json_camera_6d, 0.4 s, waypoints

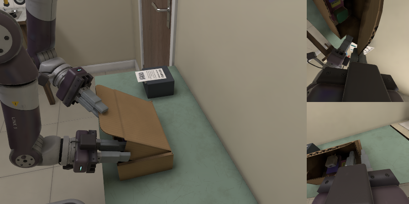R -76 129 603, 93 9 35, 20 68 -70, 22. L -138 22 606, 75 65 -12, 55 -72 -43, 6. Base. Camera 596, -1 -76 -64
{"right": {"position": [-0.076, 0.129, 0.603], "rotation": [0.307, -0.723, -0.619, 0.196, 0.684, -0.702], "gripper": 0.022}, "left": {"position": [-0.138, 0.022, 0.606], "rotation": [0.368, -0.254, 0.895, 0.549, -0.717, -0.429], "gripper": 0.006}, "base": [0.000, 0.000, 0.000]}

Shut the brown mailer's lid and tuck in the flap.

{"right": {"position": [-0.085, 0.143, 0.551], "rotation": [0.425, -0.705, -0.568, 0.343, 0.706, -0.620], "gripper": 0.040}, "left": {"position": [-0.140, 0.026, 0.609], "rotation": [0.402, -0.304, 0.864, 0.469, -0.742, -0.479], "gripper": 0.000}, "base": [0.001, 0.000, -0.001]}
